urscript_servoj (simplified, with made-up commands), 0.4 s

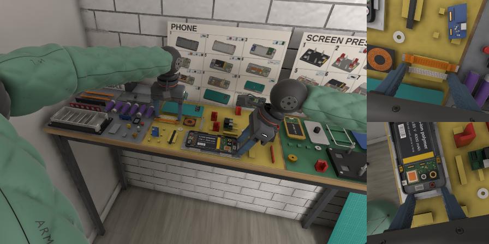R joints 94 8 -87 91 97 -71 -9, 712 290 19, -1 39 -92, 100 3 0, 46. L joints -45 124 35 89 114 -75 20, 800 558 20, 0 0 -100, -2 100 0, 75. Torso joints 443. Camera 190 362 488, 77 17 -62, 24 -97 3
right: servoj([1.6445, 0.1392, -1.5146, 1.5887, 1.6953, -1.2414, -0.1531])
right: rq_move(148)
left: servoj([-0.7862, 2.1596, 0.6029, 1.5617, 1.9865, -1.3143, 0.3468])
left: rq_move(82)
set_torso([0.443])

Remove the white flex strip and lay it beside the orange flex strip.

right: servoj([1.6302, 0.1275, -1.5096, 1.5870, 1.6823, -1.2039, -0.1435])
right: rq_move(149)
left: servoj([-0.7571, 2.1572, 0.6033, 1.5758, 1.9923, -1.3366, 0.3569])
